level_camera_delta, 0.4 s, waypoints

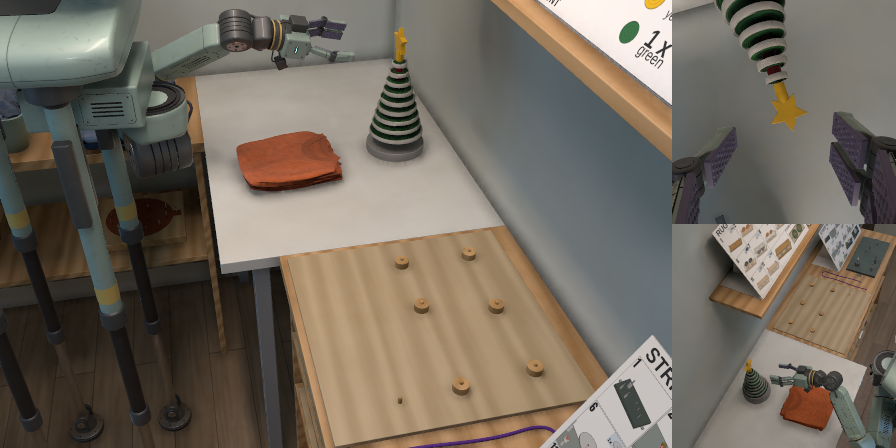R 14 629 1508, 91 25 33, -25 -31 92, 76. Base. Camera 1728, 0 60 80, 100 0 0

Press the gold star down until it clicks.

R501502500 B500500500
